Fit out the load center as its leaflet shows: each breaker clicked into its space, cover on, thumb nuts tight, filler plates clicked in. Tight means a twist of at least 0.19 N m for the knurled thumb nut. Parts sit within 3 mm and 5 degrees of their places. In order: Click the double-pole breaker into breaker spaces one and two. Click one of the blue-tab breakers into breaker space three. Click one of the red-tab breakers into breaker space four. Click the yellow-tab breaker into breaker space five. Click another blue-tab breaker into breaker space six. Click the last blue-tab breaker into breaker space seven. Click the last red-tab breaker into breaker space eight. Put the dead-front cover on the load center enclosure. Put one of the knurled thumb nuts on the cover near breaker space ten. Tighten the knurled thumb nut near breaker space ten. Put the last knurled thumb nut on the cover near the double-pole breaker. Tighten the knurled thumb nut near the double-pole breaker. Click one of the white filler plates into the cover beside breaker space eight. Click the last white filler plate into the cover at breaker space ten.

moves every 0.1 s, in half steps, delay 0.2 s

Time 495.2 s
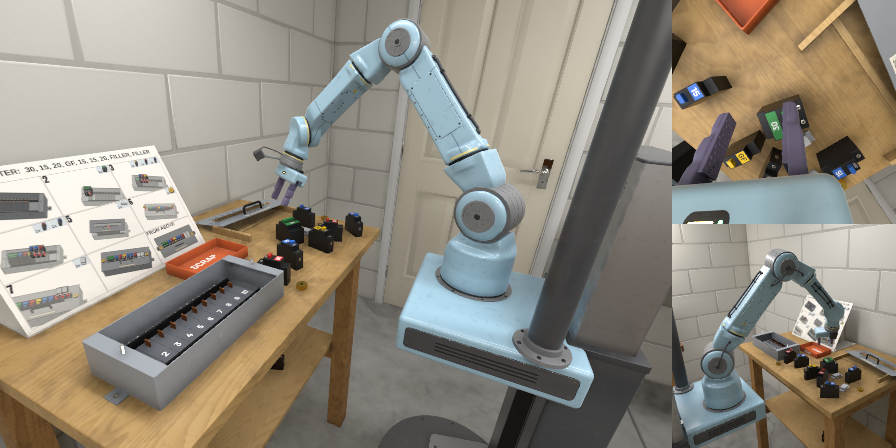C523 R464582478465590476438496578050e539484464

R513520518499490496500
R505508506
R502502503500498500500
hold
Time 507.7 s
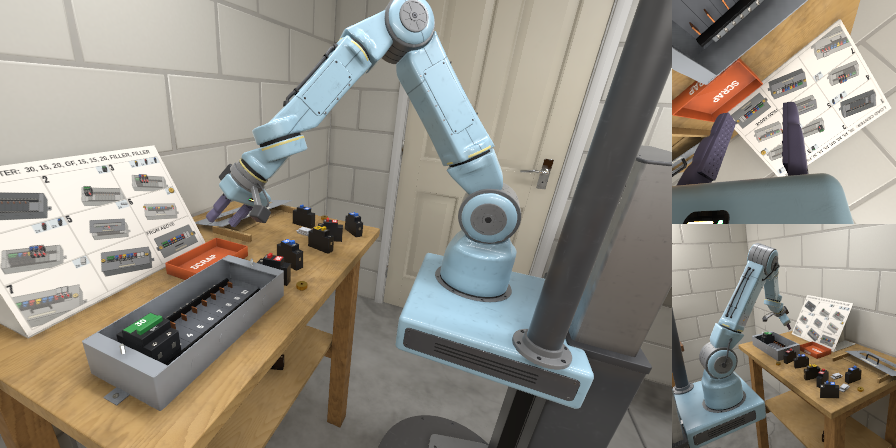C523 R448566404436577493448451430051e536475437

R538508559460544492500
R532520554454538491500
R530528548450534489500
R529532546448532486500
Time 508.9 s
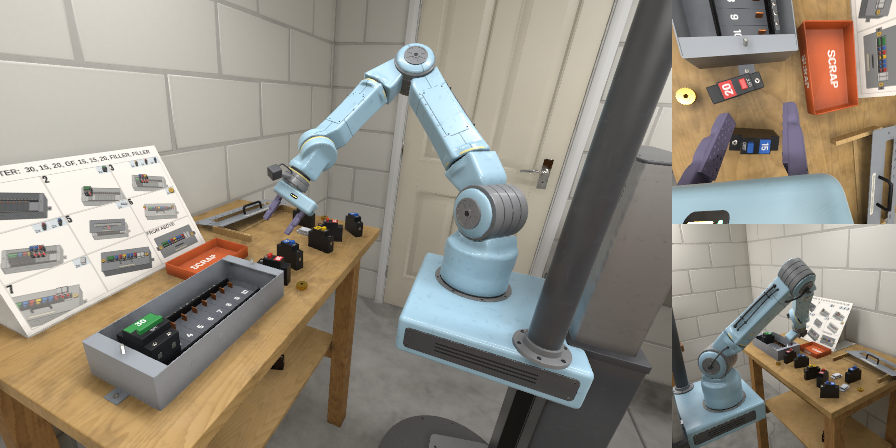C523 R467580435448575460417465543051e552496489

R522526536461522477500
R518522529469518481500
R511514519481512487500
R506508508490506493500
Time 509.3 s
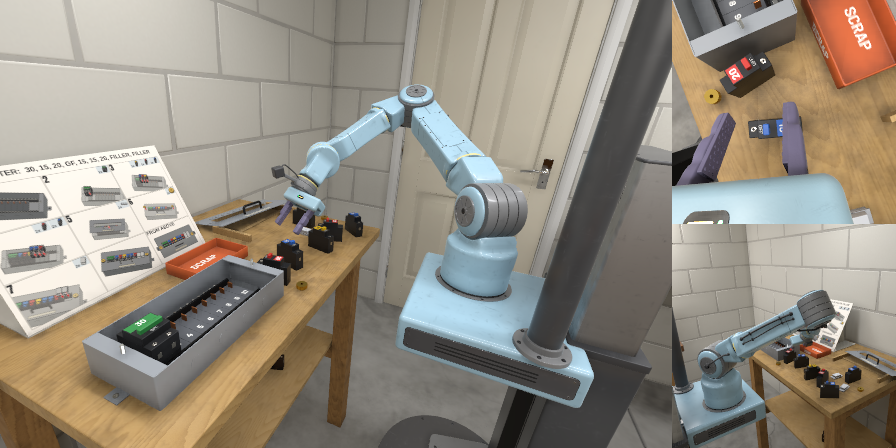C523 R472586443452570447423495563051e561516506

R502504503
hold
hold
hold
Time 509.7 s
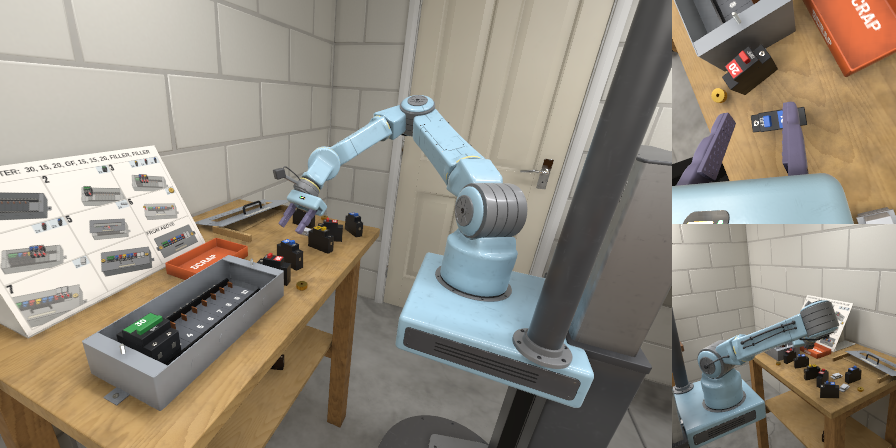C523 R473587444453569445424500565051e562520508

R500504500
R498510501
R498520504
R499530506500502500500
R498534504
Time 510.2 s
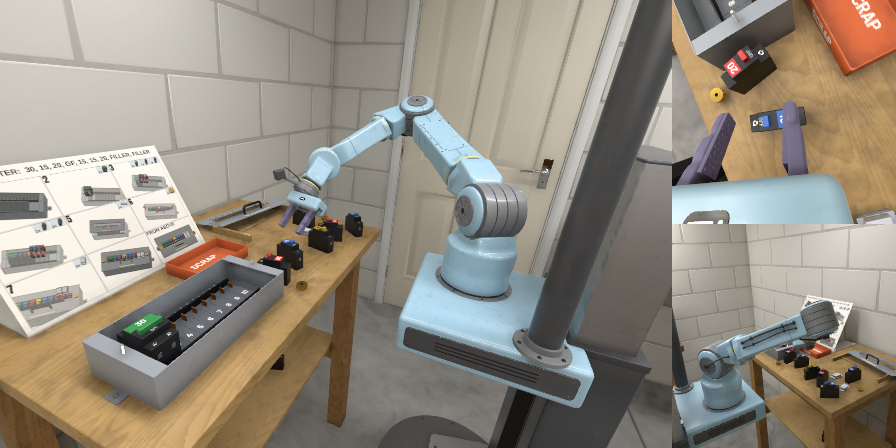C523 R473588445453569445424500565051e562521508

R498534504
R500530503
R501524502e492516503
R500516500e495514504
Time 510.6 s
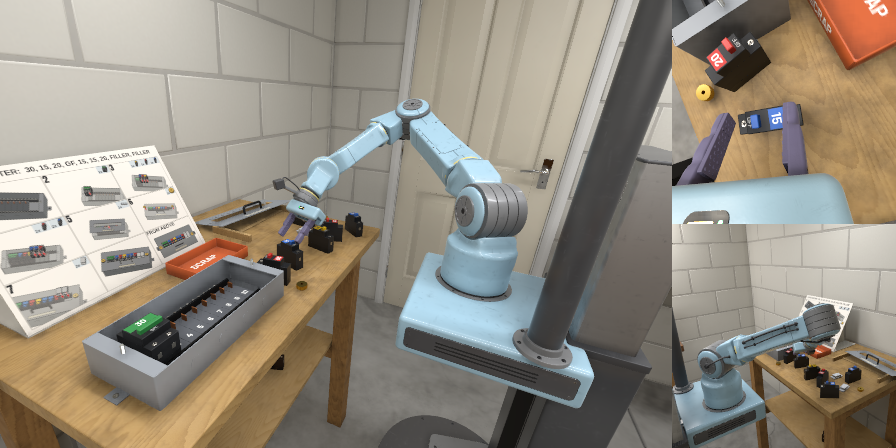C523 R472596446453569446425500566051e559523509

R500510500500500500460
R502504499500500500460
R502500496500500500460
R503500498500500500460
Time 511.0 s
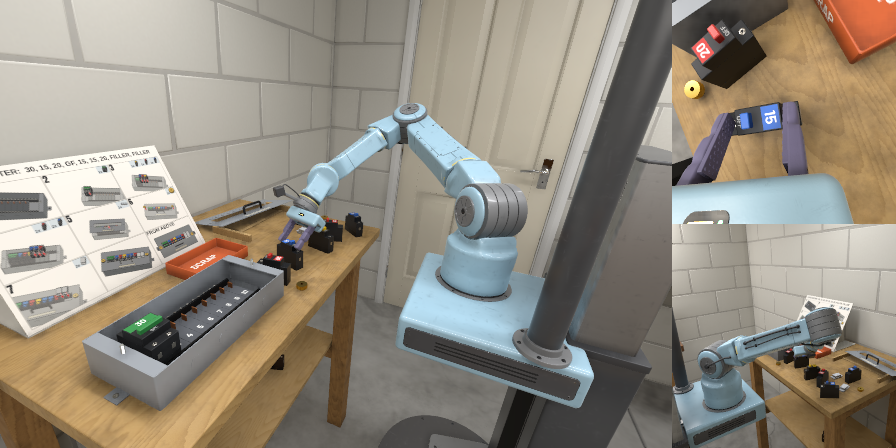C523 R472599446453569446425500566046e559525509

R502500499500500500490
R500500500500500500490
R500500500500500500490
hold
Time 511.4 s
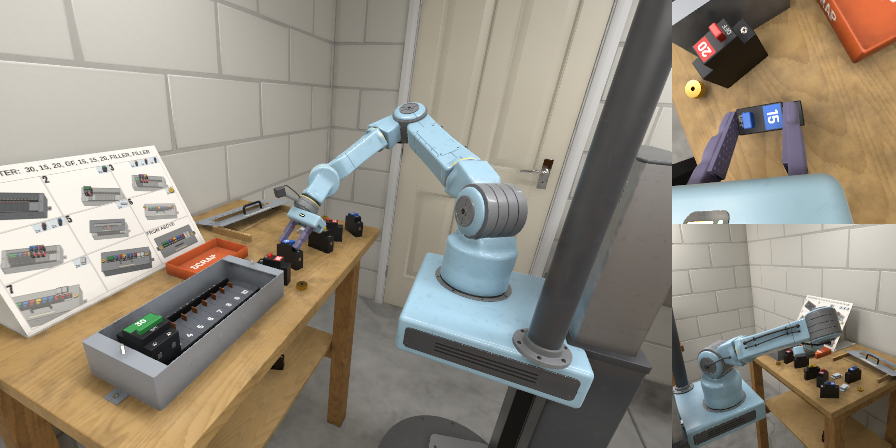C523 R473599445453569446425500566043e559525509

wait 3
R500492500
R500480500
R500464500
R500448500
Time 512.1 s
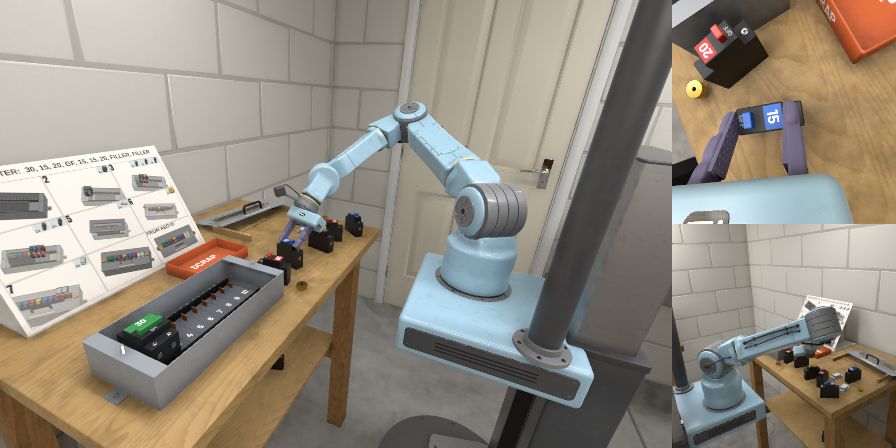C523 R473597445453569446425500566043e559524509

R499436498
R496432491e514476492
R487438475500496500500e498476487
R478448459500494500500e475474479
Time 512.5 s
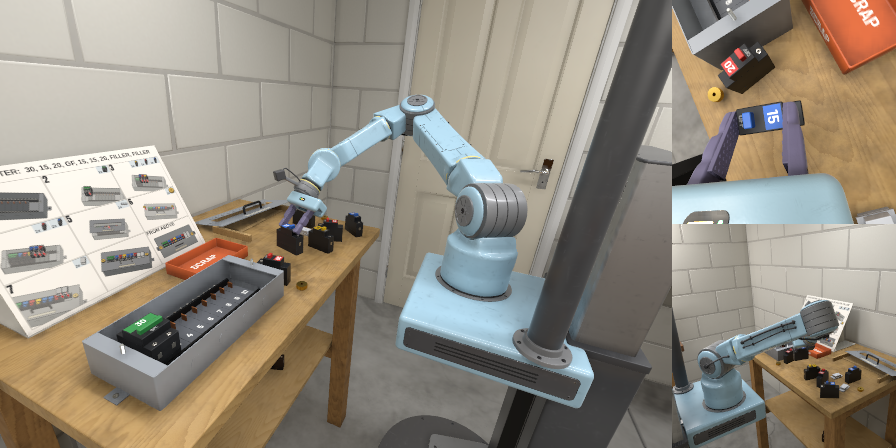C523 R472584444453570446425500566043e563518507

R464462434500494500500e446476470
R456476416500492500500e426478463
R448490402500488500500
R446496399498488501500
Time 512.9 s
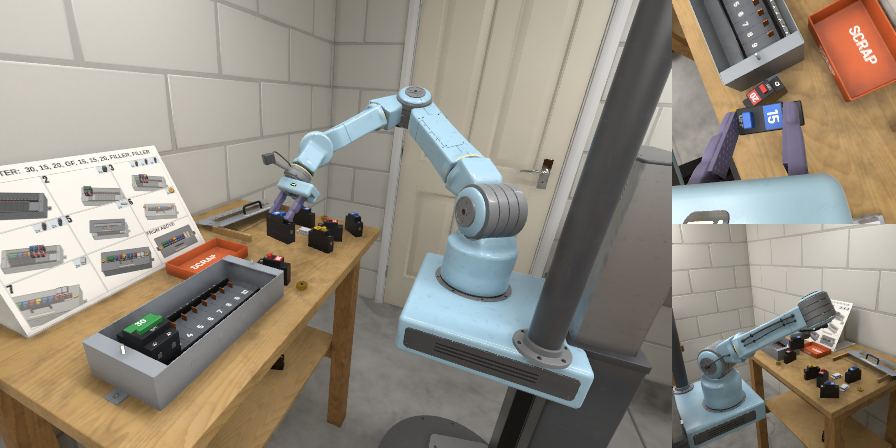C523 R465576431456570444421500562043e553513501

R445498394498488501500
R444498392500488500500e407500437
R444500392500490500500e409506433
R445500394500490500500e415512431
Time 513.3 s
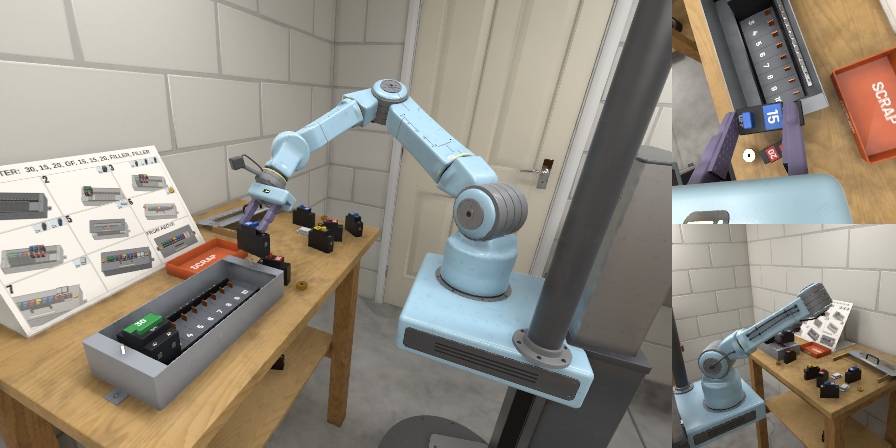C523 R454575408461570440416500554043e532511488

R446498396500488500500e418518429
R444498397500488500500e423522428
R447502400498490501500e426528425
R453506408500490503500e436530430
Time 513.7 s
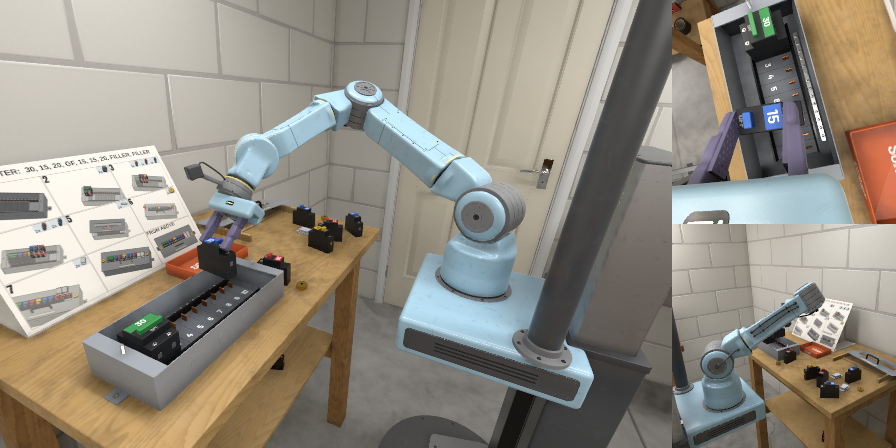C523 R441575385467570437412500547043e514515472

R461510427500492500500e449530441
R470512442500494500500e462526451
R480510463
R489506481500498500500
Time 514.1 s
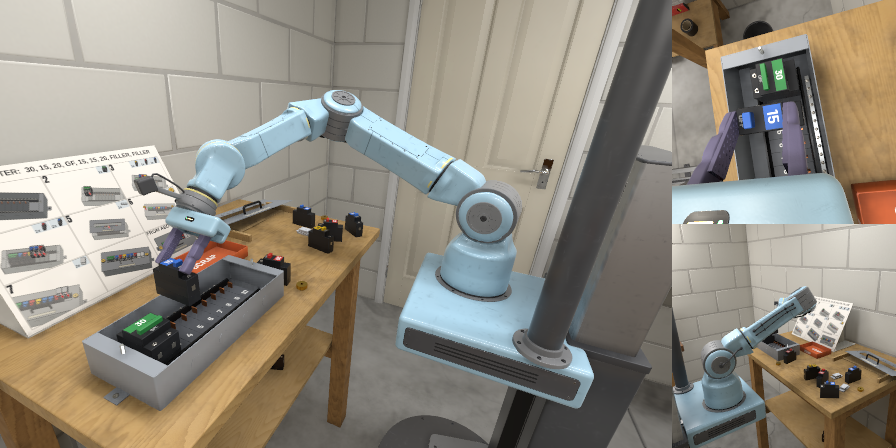C523 R433577368470569434409500541043e503521458

R495502494
hold
hold
hold
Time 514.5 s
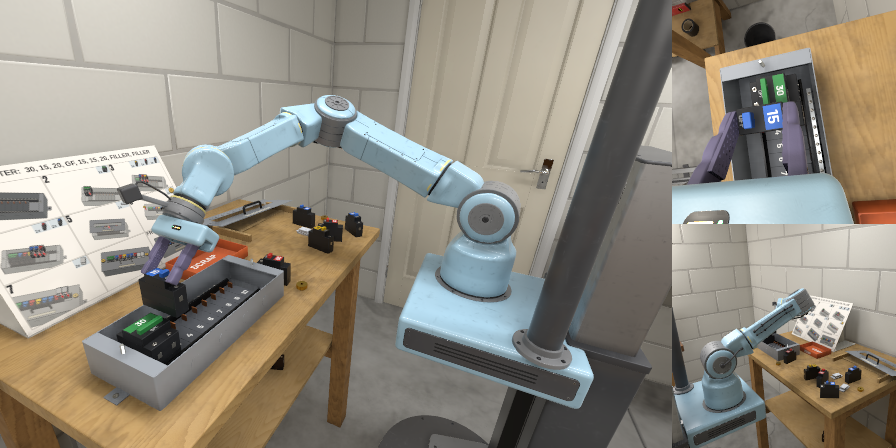C523 R431578365471570434409500541043e501523456

R501504502
R501512502
R503522500
R503530500
R503536500
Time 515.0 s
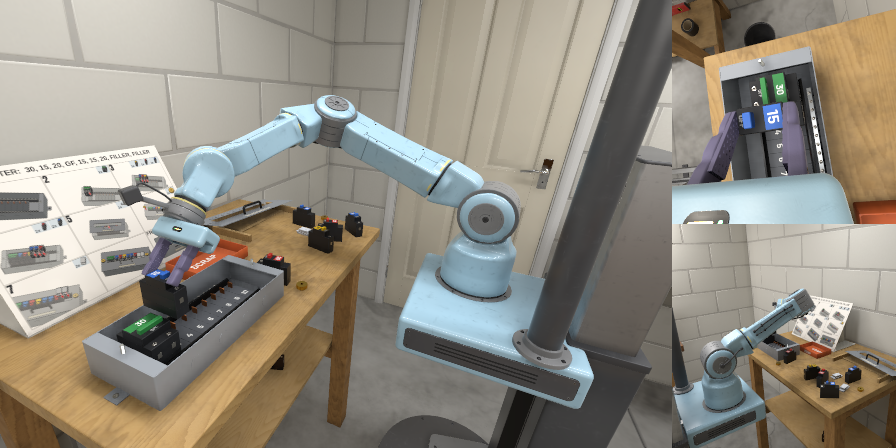C523 R431580366471570434409500541043e500524456

R500540500
R499536498
R499530498
R500526500
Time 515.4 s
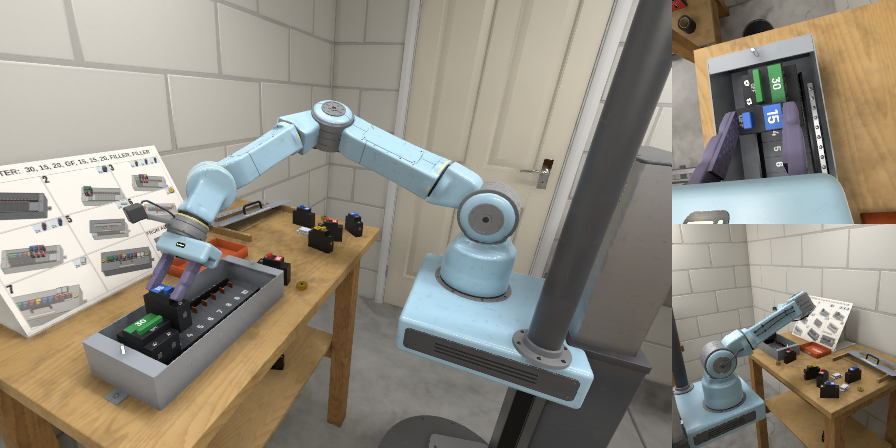C523 R432588365471570434409500540043e499527456

R500522500e495516504
R500520500e495516504
R500520500e497512502
R500516500e497510500
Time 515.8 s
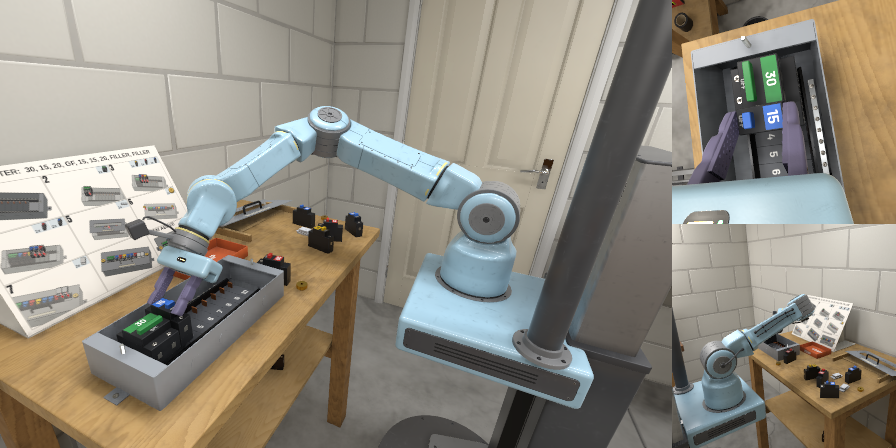C523 R432594365471570434409500541043e498531456

R500514500e498508501
R501512502
R500512500
R500510500
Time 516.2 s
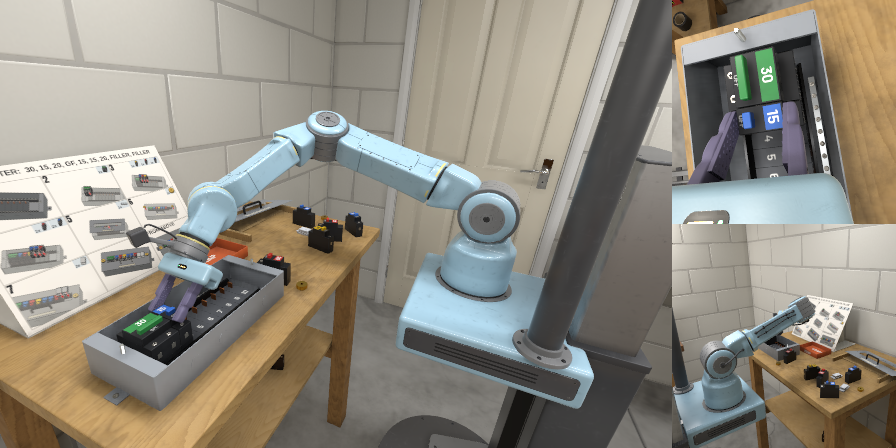C523 R432596365471569434409500541043e497532456

R500508500
R500504500
R500502500
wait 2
R500502500500500500514
R498500501500500500507
hold
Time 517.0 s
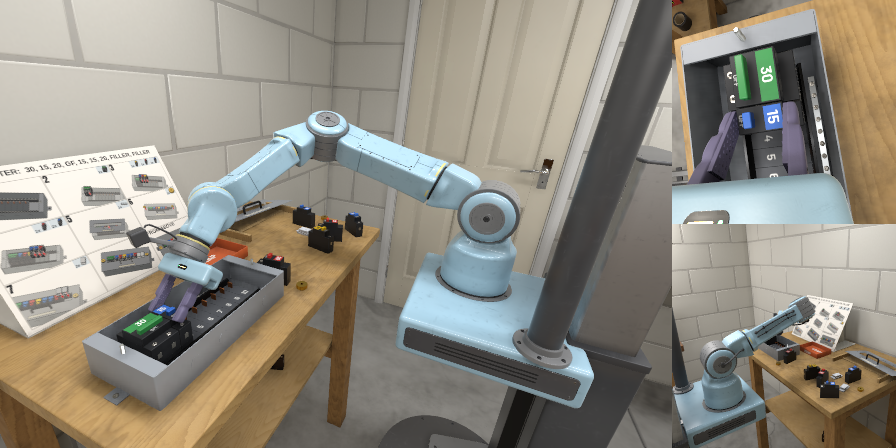C523 R432596365471569434409500541043e497532456

hold
R498494501
R500486503
R506472508
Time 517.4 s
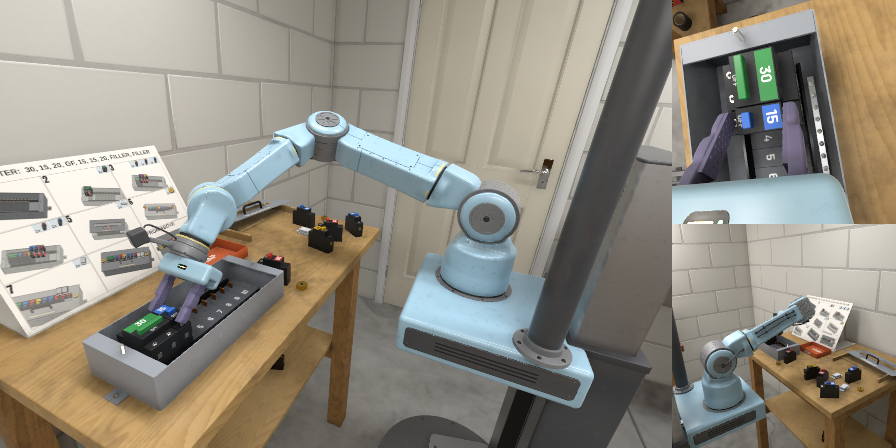C523 R431596366471569434409500541050e497532456

R512460516501498502500
R523450538503494500500
R535446558506492498500e540472555
R545446579506490498500
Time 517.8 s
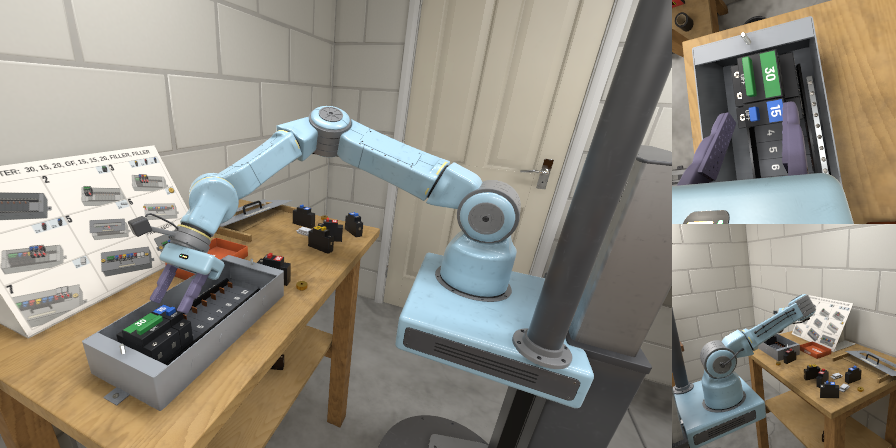C523 R433589368471570434408499540050e501526460

R555450589506488498500
R557462592508486497500
R556478590508486497500e560490568
R551500584506486498500e554506564
